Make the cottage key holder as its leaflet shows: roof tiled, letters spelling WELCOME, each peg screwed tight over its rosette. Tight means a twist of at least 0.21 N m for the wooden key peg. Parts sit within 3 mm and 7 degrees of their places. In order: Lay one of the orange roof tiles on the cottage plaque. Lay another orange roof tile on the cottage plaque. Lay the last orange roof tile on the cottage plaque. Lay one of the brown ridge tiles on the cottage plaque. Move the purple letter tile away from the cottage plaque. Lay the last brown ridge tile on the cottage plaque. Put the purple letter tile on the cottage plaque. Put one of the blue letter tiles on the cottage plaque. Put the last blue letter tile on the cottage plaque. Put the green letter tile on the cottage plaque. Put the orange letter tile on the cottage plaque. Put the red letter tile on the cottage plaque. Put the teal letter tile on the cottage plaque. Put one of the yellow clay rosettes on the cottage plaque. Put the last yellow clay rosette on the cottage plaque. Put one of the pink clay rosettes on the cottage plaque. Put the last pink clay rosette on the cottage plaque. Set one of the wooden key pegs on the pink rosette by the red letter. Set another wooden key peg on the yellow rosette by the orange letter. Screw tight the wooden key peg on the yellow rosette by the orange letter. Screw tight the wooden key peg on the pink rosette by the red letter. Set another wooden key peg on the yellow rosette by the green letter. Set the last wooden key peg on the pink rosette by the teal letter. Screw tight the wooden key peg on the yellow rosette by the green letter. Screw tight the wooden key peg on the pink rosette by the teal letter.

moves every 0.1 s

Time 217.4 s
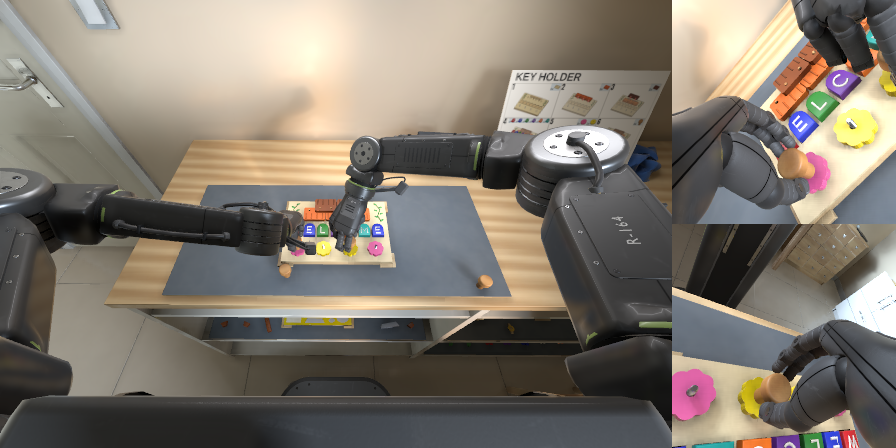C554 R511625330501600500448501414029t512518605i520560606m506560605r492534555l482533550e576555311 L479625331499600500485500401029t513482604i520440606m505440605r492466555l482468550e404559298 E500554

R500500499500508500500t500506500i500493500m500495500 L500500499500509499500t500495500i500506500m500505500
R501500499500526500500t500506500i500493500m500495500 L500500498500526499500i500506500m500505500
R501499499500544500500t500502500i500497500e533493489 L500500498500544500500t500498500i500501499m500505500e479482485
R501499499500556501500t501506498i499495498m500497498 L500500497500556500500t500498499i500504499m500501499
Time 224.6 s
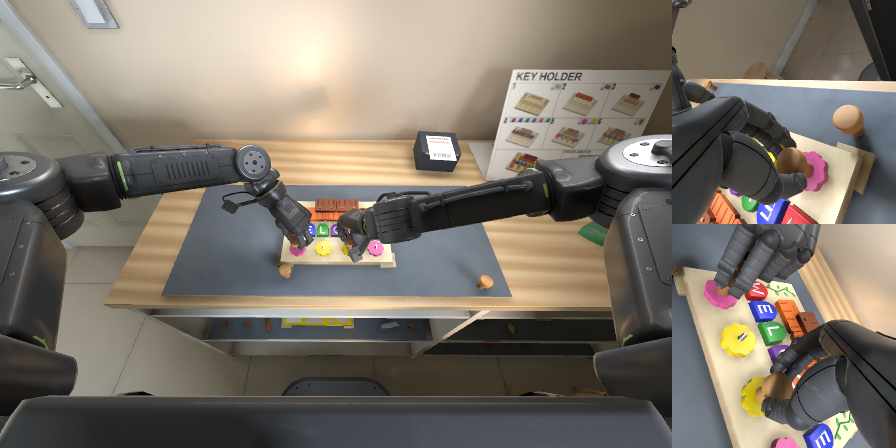C554 R511625330501600499443501582021t513523604i520555606m506557605r492534548l482534544e594554303 L479625331500600501416499555021t513477604i520443605m505445605r492466548l482466544e410556302 E500554

R501498499502544500500t502510497m499492497r500501499l500501499 L500499497499543500500e538489521
L500499497499523501500
hold
Lt501486496i500503499m500506498r499499500
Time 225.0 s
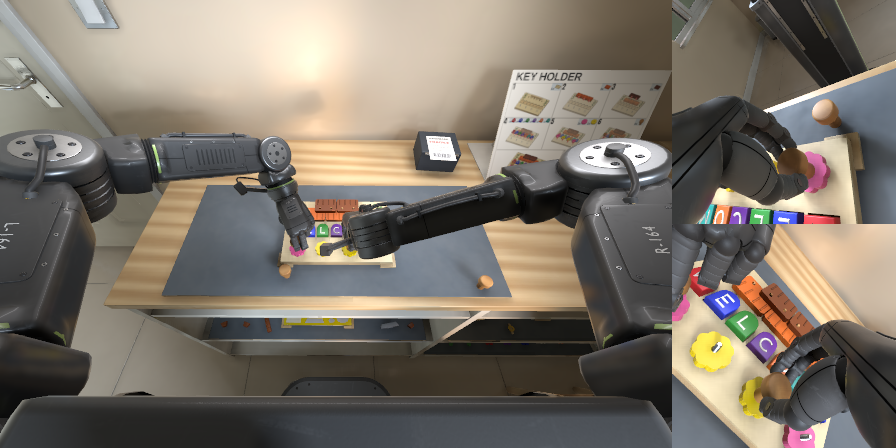C554 R511625330500600500487500599020t514522604i520555606m505555604r492535547l482535543e587556306 L480625331501600501450500587021t514478605i519444605m505446605r492465547l482465543e419553307 E500554

hold
Rt500510498i499493498m500495499r500501500 Lt500488496i500502499m500505498
R501499498500496500500t500505499i499497499m500498499 L500500497500496501500t500495499i500501500m500502499
R501499498500491500500t500499500i500501500m500501500r500499500 L500500498500491501500t500501500i499500500m500500499r501501500
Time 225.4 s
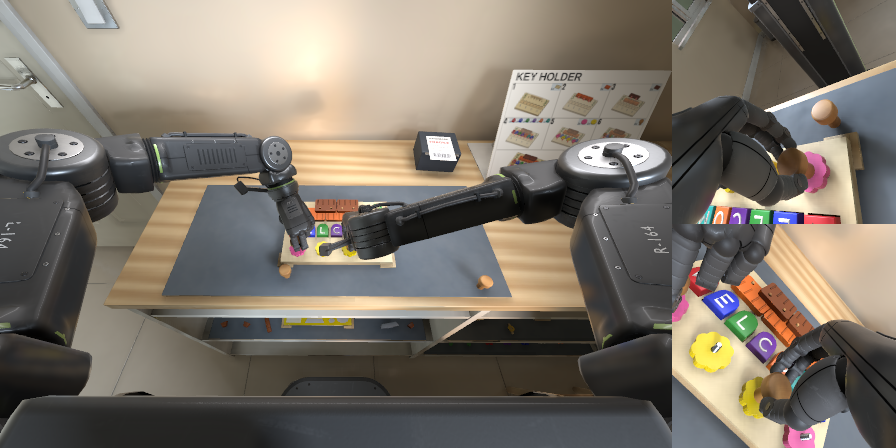C554 R511625330500600500486500599021t514522604i520555606m505555605r492536547l482535543e587556306 L480625331501600501450500587021t513478604i520444605m505445605r491464547l482465543e419553307 E500554

R501499498500476499500i500501500r500499500e515490494 L500500499500476501500t500501500i500499500m500499500
R500499498500458499500t500498500i500501500m500501500 L499500499500458500500t501501500i500498500m500498500
R500499498499443499500t500497500i500502500m500502500e524472489 L499500499500443500500t501502500i500497500m500498500e463493480
R500500498499435500500t500498500 L498499498500436500500i500497500m500497500
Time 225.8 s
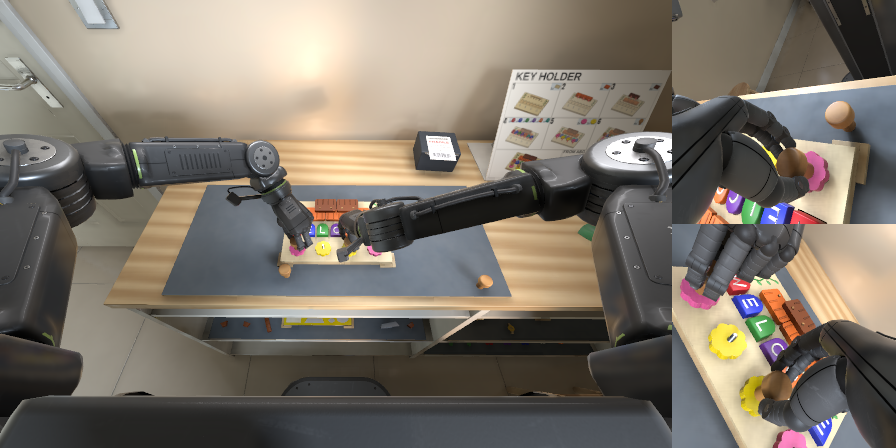C554 R511625330501600500459500591025t515520604i520558606m505557605r492535547l482535543e592552304 L480625331500600501428499569025t513481605i520442605m505443605r492465547l482465543e411553304 E500554

R500499498499438501500t500499500 L499498498500438499500i500499500m500498500
R500498499499445502500m500500499e487454503 L499498498500445498500e477477483
R500496500500456502500e478458506 L500498498500455498500
R500496503501467502500m500498499e484476505 L500499499500466499500m500499500r500500501l500500501e494480493
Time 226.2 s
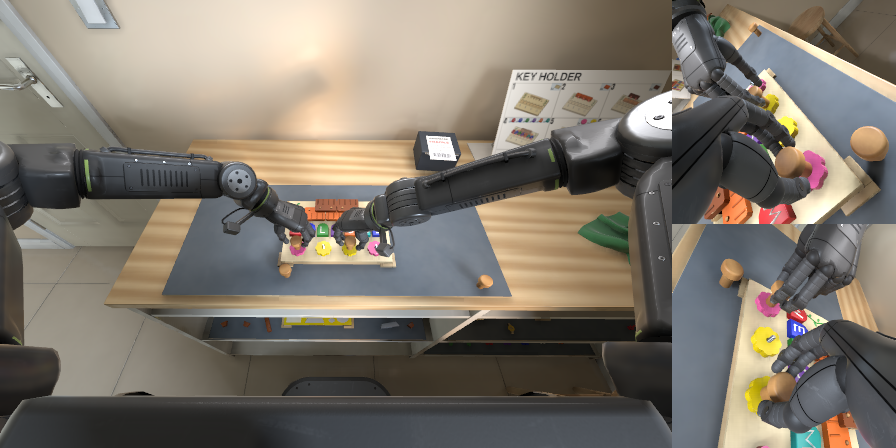C554 R512626329502600499408502540029t514519604i520559606m504561605r492535547l482535543e591538304 L479625331499600500400499503029t514482605i520440605m505441605r492465547l482465543e403545298 E500554

R500497503501474502500 L501499498500473499500e498487497
R500498501501476501500 L501499498500475500500r500500501e498490497
R500499499500476501500t499500500i500501500m501500501r500500502l500499501 L501499499500476500500r500500501e499492498
R501499498500475500500m501501501r500499505l500498504 L501499498500476500500l500501501e497499497
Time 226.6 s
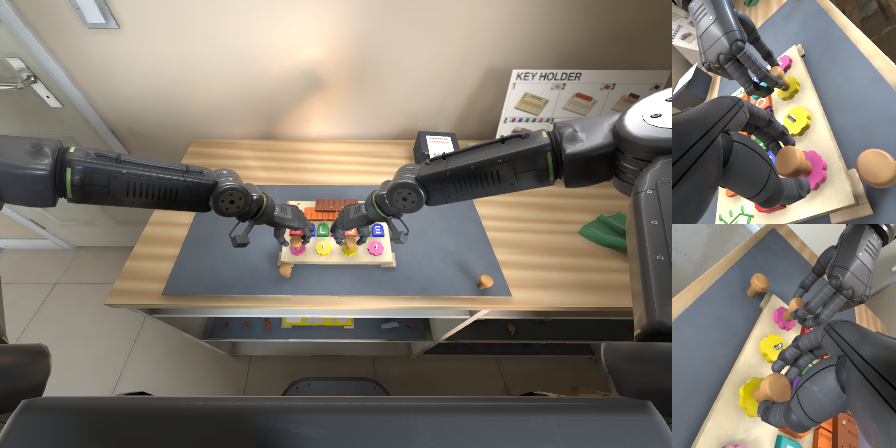C554 R512624331501600500401501512028t514519604i520559606m505559604r492535548l482535543e592541304 L479625331499600500404499473029t514482605i520440605m505440605r492465548l482465544e402540297 E500554

R501499498500472500500l500499503 L501499498500474500500e488516492
R500499498500467500500t499500500 L501499498500467500500t499500500r500501502l500500502
R500500499499458500500r500500502l501499503 L500500499501458500500r500502503l500500503
R499500499499450500500e476526511 L500499501501449500500
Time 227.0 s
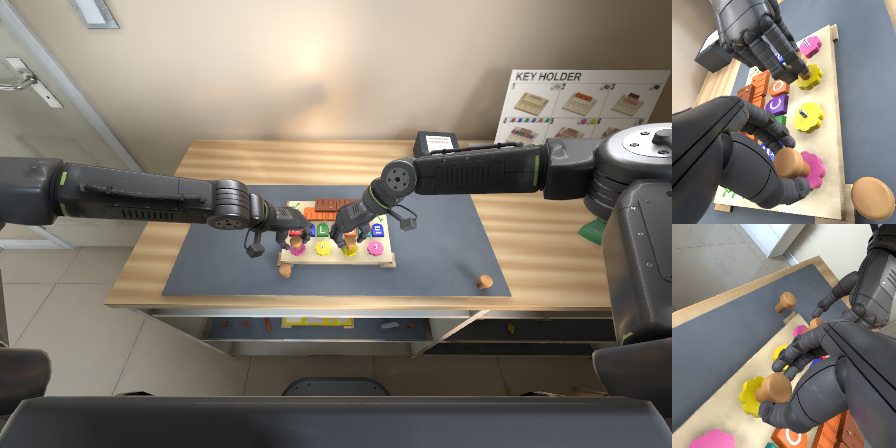C554 R512625330501600501403502477029t513519604i520560606m505560605r492534552l482533547e592551305 L479625330499600499418498443029t513482605i520440605m505440605r492466550l481466546e398548294 E500554

R500500499499442501500r500500502 L500498502502441499500r499500504l501501503
R499499499500437501500l500500501e453509518 L500498502502436499500l501501502e518529513
R499498499499446501500r500500502l500500501e453499517 L500498501503445499500r500500501
R500498499500465500500 L501498500502464500500r500499500
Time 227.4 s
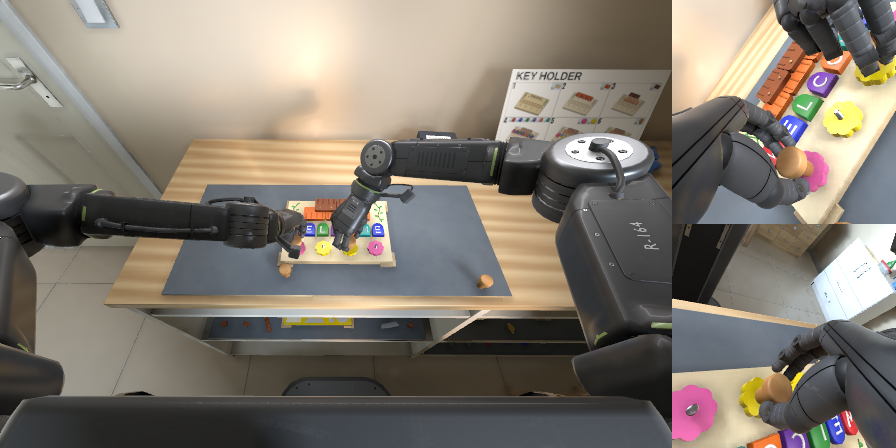C554 R511625330500600500437500422029t513519604i520560606m505560605r492534555l482532549e580556309 L479625331500600499470499405029t513482605i520440605m505440605r492467554l482467549e401558295 E500554

R500499499500483499500 L501499498502483500500r500500501
L501499498l500500501
hold
hold
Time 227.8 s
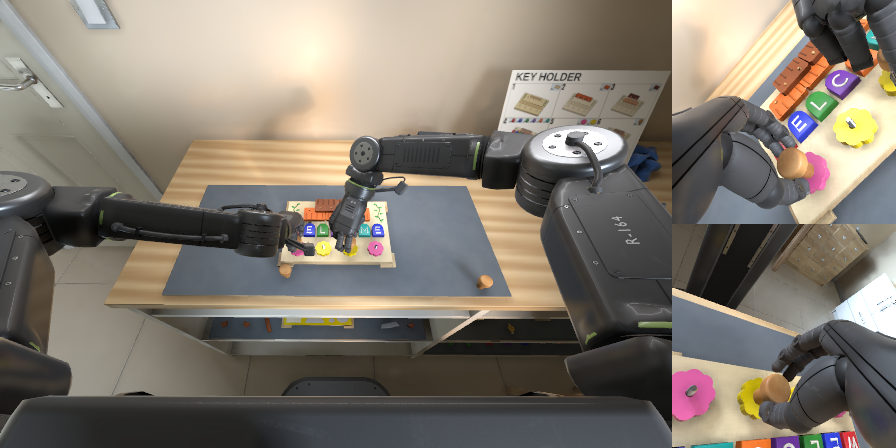C554 R511625330500600500449500414029t513519604i520560606m505560605r492534555l482532550e576555311 L479625331501600501485501401029t513482605i520440605m505440605r492467555l482467549e403560297 E500554

R501500499501503500500t500502500i500495499m500497500 L500500499499503501500t500497500i500502500m500503500
R501500499501509500500t500504500i500493499m500495500 L500500499499509501500t500495500i500504500m500505500
R501500499501527500500m500495500 L500500499499527501500t500495500i500504500
R501500499500545500500t500499500i499496500m500495500e534494489 L501500498499545500500t500495500i500499500m500505500e482479487
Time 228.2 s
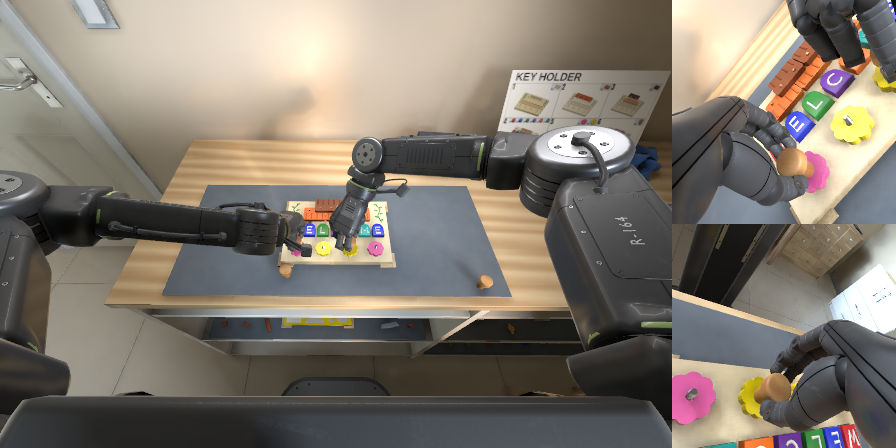C554 R512625330501600501441501419023t513520604i521555605m505556605r492534555l482532550e578554310 L480625331499600500475500403024t513479605i520442605m505443605r492467555l482467550e402559296 E500554

R501499499500557501500t500502500i499499500m500499499 L500500497499557500500t500497499i500501499m500501499
R502499500500560501500t501508498i499497499m500497498r500500498l500501499e537482485 L501499497499559499500t500492498i500504499m500503499r500499499l500500499e490478492
R502499500500554502500t501513497i499495498m500494497l501500498e524487490 L501499498499554499500t500488496i499508498m500507497r500500497l500500498e501466501
R501499499500547502500i499494498r500500497l501500498e516472492 L501498499500546498500m501509497l501500498e507472505
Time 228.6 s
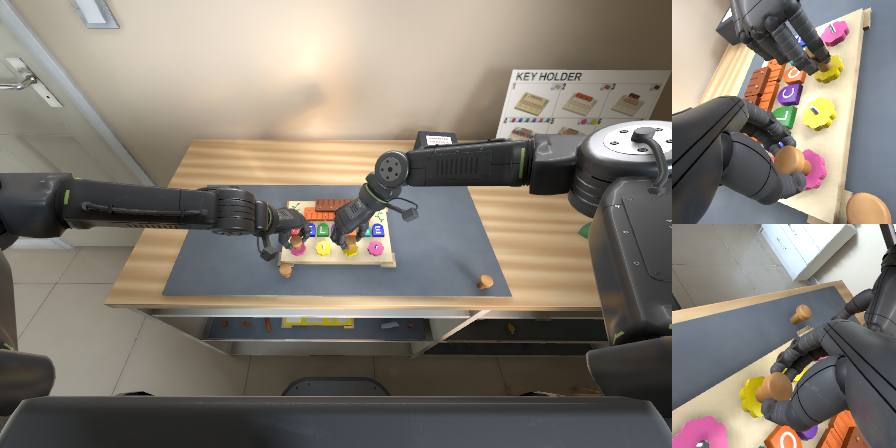C554 R512625330502600500405502469021t513522604i520556605m506557605r492534554l482533549e590549306 L479625330498600499423498436021t512476604i520442605m504442605r492466554l482467549e398550293 E500554

R501499499501539502500i499493498m499492498l501500498 L500498499500538498500m501509497r500500498l501500498e507480506
R501498499501533501500m499493498r500500498l500500498e496465499 L500498500500532499500r500500498l501500498
R501499499501530500500r500500498l500500498e488463501 L500498499500529499500r500500498
R501499499500528500500r500500498l500500498e479461503 L501498499500528499500r500500498l500500498
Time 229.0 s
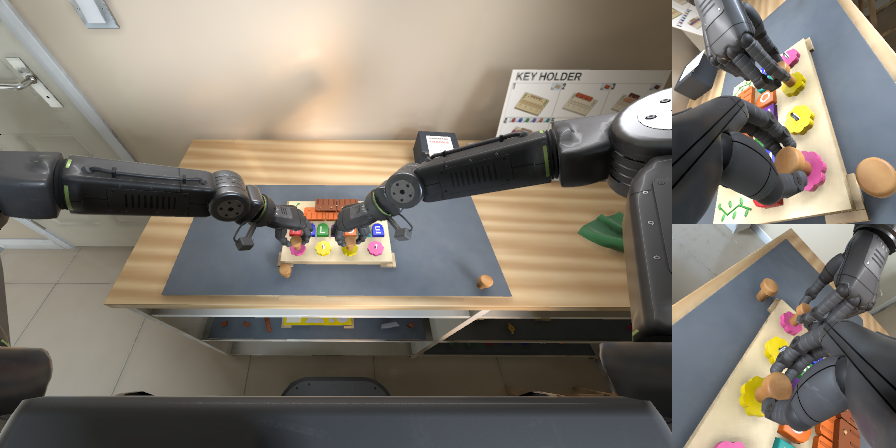C554 R512625330501600501400501510021t513522604i521555605m505556605r492534551l483533546e590538305 L479625331499600499404499471021t515476604i520443605m505443605r492467551l483467546e400546295 E500554

R501499498500525501500e488475501 L501498498500526499500
R500499497499524501500r500500498l500501498 L501498498500525499500t498490497r500500498l500500498
R500500497500530500500 L501499498500531500500
R501500498500539500500 L501499498500540500500
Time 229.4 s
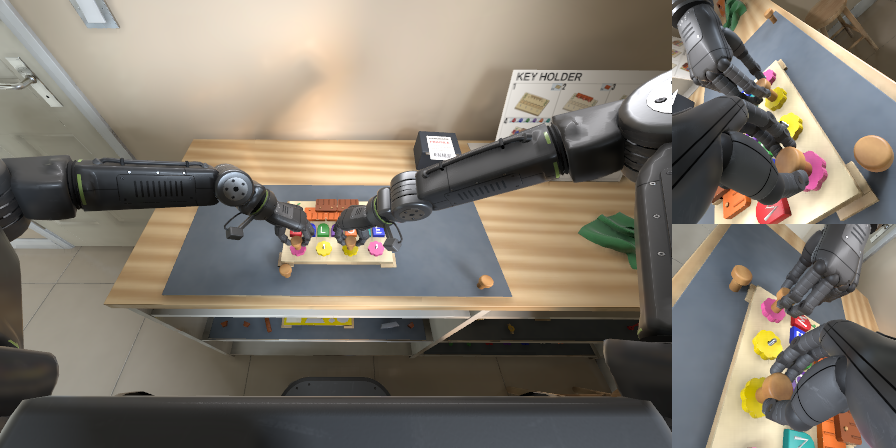C554 R512625330501600499407501537020t511522604i520555605m505556605r492534549l482533544e591536304 L480625331499600500400499500021t516476604i520443605m505443605r492467549l482467544e401551296 E500554

R502499500502551500500r499501499l500501499 L501499497500551500500t496490497r500499499l500499499
R502499501502561501500e505551498 L500499498499559499500e535515524
R501499501502567501500e485538507 L500499499499565499500t493489497i500504499e546507530
R501499500502567501500t503509498i498493498m500491497r500501499l500501500e469523515 L501498500499565499500e553496532
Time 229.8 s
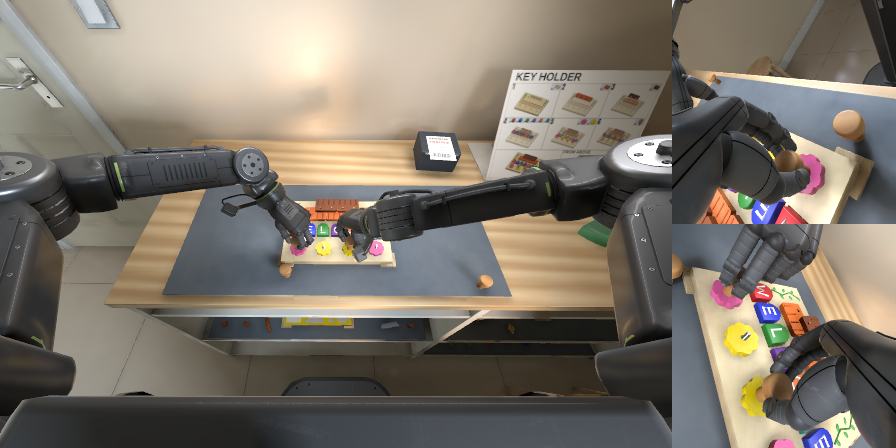C554 R512625330501600499438501578020t512523604i521555605m505557605r491534548l482534543e595553303 L479625330499600500413500550019t517476604i519445604m505443605r492466548l482466543e409556302 E500554

R501499499502550501500 L501498501500549500500t492490497i500502500r499499499l500499499
Re478503510 L502498501500529500500
R501499498
R501499498500503499500 Lt489494498i500501500r500499500
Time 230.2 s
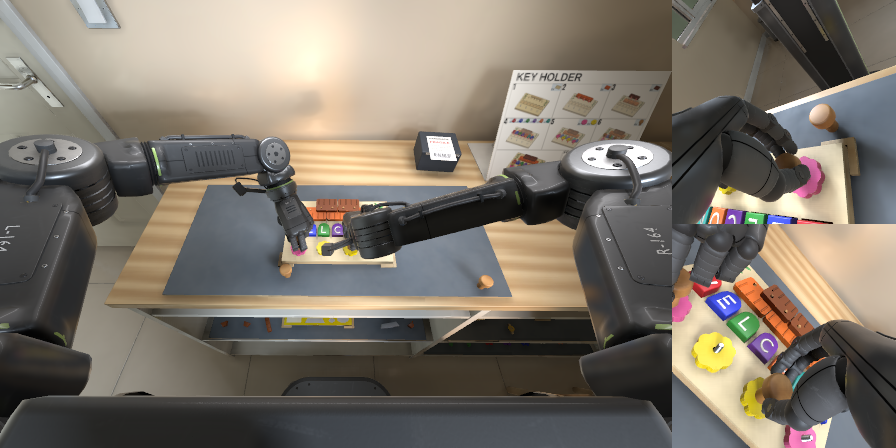C554 R512625331500600501486499599020t512522604i520555605m505556605r492535548l482535543e588556306 L479625330501600499450501586015t519473603i519448604m505444605r491465547l482465543e419555307 E500554

hold
hold
hold
R501499498500495500500t501506499i499496499m500496499 L502499500501495501500t494496499m500503499e501493501
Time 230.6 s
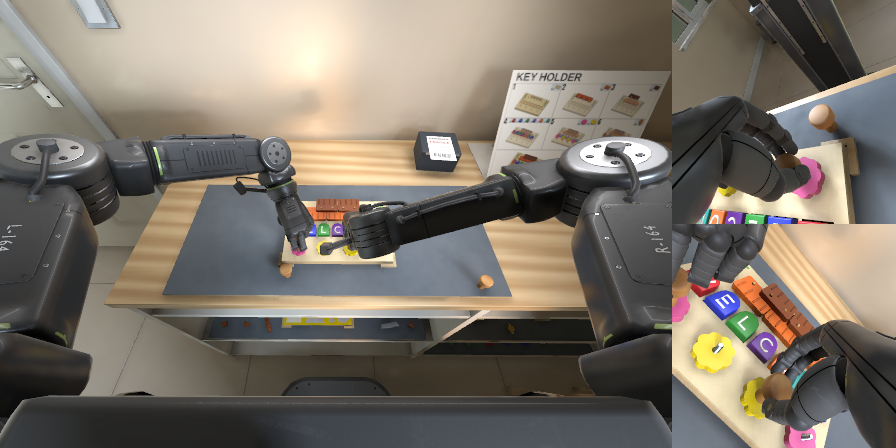C554 R512625331500600500487500599020t512522604i520555605m505556605r492535548l482535543e587556307 L479625330500600499450501587015t519473604i520448604m505444605r491464547l482465543e419555307 E500554

R501499499500487500500t500501500i500499500m500499500 L501500500501488501500t499500500m500501500
R502500499499470500500t500499500i500501500m500501500 L502500500501470501500t500501500i500499500m500499500e481491491
R502500499499453500500t500498500i500502500m500502500 L502500501501453501500t499502500i500498500m500499500
R502500498499440500500t499498500i500502500m500502500e523472488 L502500502501440501500t499502500i500497500m500498500e464489480
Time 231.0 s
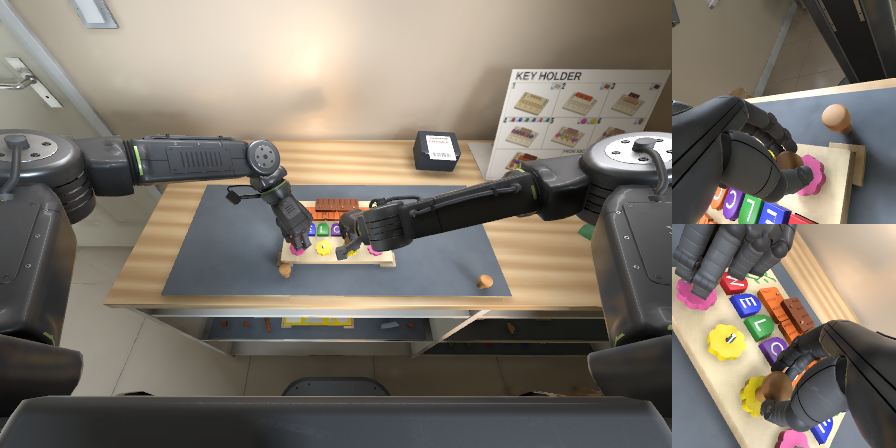C554 R512625330501600499454501589025t512520604i520558605m505558606r492535548l482535543e591553305 L479625330499600499424500565020t521476604i520446604m506442605r491464547l482465543e414552305 E500554

R501499498500435501500m500502500 L502499502501436500500t498502500i500497500m500497500
R501498499500440501500t500499500e498456499 L501499501501441500500
R501498499500448502500m500500499e484456504 L501499499501448499500t499501500
R501497501501461502500i500500499e479464506 L500498499501460499500m500501500e488483490
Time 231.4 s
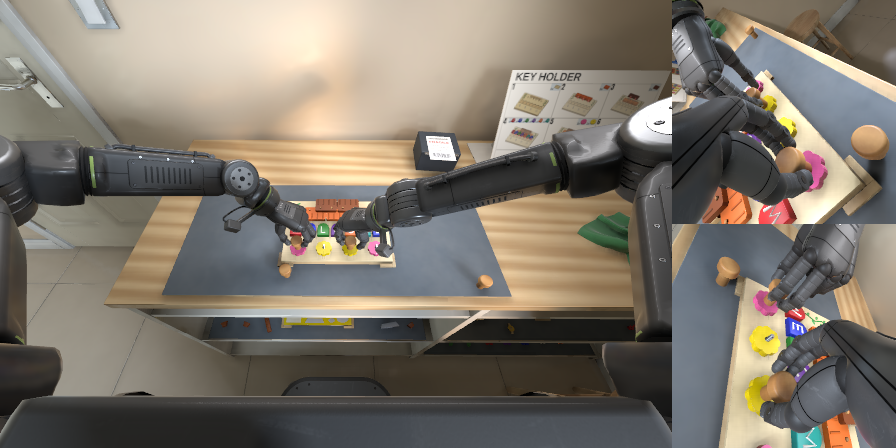C554 R512626329502600499409502542028t512519604i520559605m505561606r492535548l482535543e593541304 L480625331499600500400499506025t519478604i520442605m506440605r491464547l482465543e404546299 E500554

R501497503501471502500e487483504 L500498498500469499500m500501500e492488493
R500497503501476501500 L500498499500475499500e496492496
R500499500500475501500m500499500 L500500499500475500500e497493497
R500499498500474501500 L501500499500474500500e497495497
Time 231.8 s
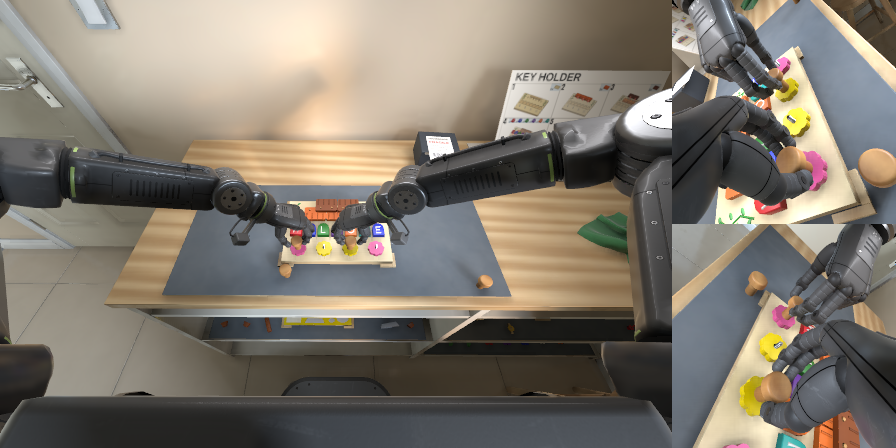C554 R512625331501600500401501514027t512519604i520559604m505560605r492535548l482535543e591539304 L480625331499600499403499475024t519478604i520442605m506441605r491464547l482465543e402542297 E500554

R501499498500472501500i500500501r500500501l500500501 L501500498500473500500i499502500e492507494
R500499499500468500500i500501501m500501500r500499503l500498504 L501499498500469500500
R499499499500463500500l500499503 L500499498501464500500i499502500
R499500499500455500500e481527509 L500499499501455500500i499502499
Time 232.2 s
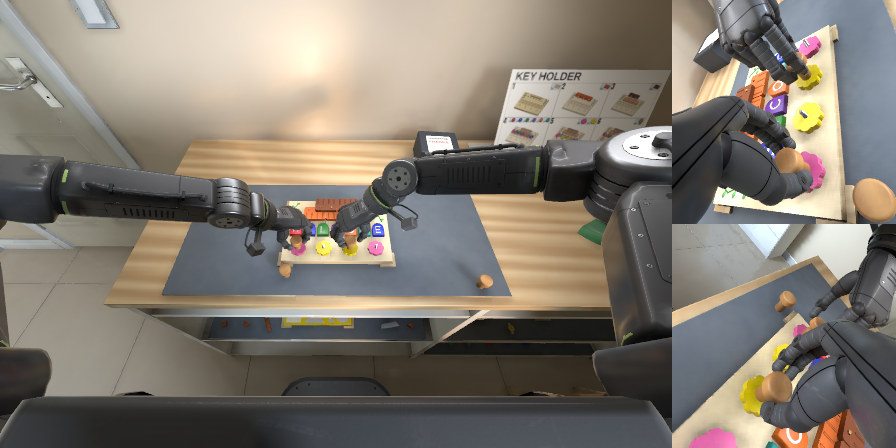C554 R512625331501600500403501477028t512519604i520560605m505560605r492534550l482534546e593550304 L480625330499600498417498444024t519478604i519443605m506440605r491464547l482465543e399546295 E500554

R500500499500447500500r500498503l501499503 L500499501502446500500
R500500499500440500500e459513517 L499499502502439500500i500503499m500501499
R499499499500438500500t501499500e451504519 L499498502502437500500e521527515
R499499499499453500500r500500501l500500502 L499498501502452500500
